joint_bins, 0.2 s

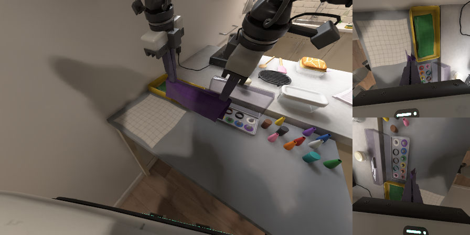R joints 125 28 -102 103 -73 83 7, 467 -84 197, 27 2 -96, -87 42 -24, 2. L joints 129 22 -118 82 -59 73 -63, 548 98 197, 22 -10 -97, 89 -39 24, 2. Torso joints 337. Base. Head 10 48. Camera 148 14 425, 66 12 -74, 17 -98 0

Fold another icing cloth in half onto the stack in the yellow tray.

126 112 124 112 118 125 127 0 124 134 126 122 120 119 119 6 128 128 128 128 128 128
